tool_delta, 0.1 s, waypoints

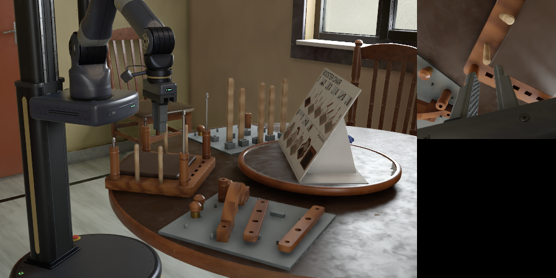R -126 347 1359, 0 100 0, -51 0 86, 22. Base. Camera 535, 0 27 96, 100 -1 0

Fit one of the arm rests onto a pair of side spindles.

R499500500500499499500 B500490507
